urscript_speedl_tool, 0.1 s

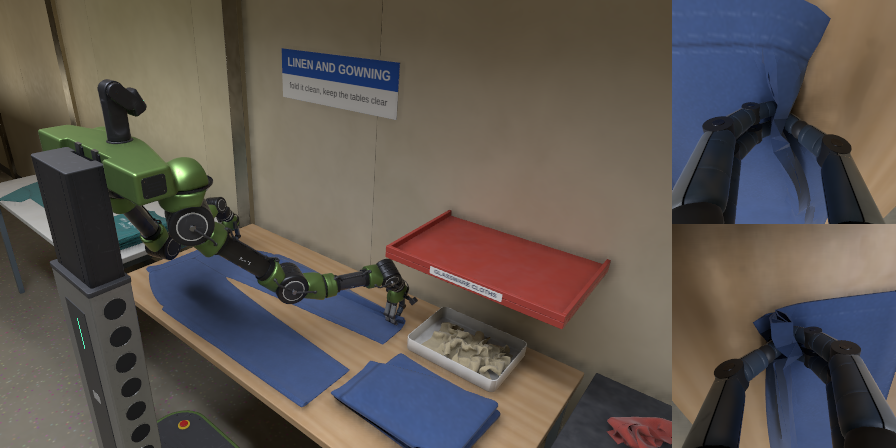R 229 1089 1504, 0 100 0, -66 0 -75, 0, tips 0 -4 144, 12 11 146, -12 10 146. L -466 1088 2056, 0 100 0, 67 0 74, 0, tips 0 3 145, 12 -15 146, -12 -13 147. Base. Camera 1107, 1 43 90, 100 -1 0

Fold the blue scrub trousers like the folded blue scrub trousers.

speedl(in_tool([0.003, 0.003, 0.001, 0.00, 0.00, 0.00]), a=5) # right
rq_move(255) # right
set_thumb([0.000, -0.010, 0.010]) # right
set_index([0.000, 0.000, 0.000]) # right
set_middle([0.000, 0.000, 0.000]) # right
speedl(in_tool([0.000, 0.000, 0.000, 0.00, 0.00, 0.00]), a=5) # left
rq_move(255) # left
set_thumb([0.000, 0.005, 0.010]) # left
set_index([0.000, 0.000, 0.000]) # left
set_middle([0.000, 0.000, 0.000]) # left
set_base([0.000, 0.000, 0.00])
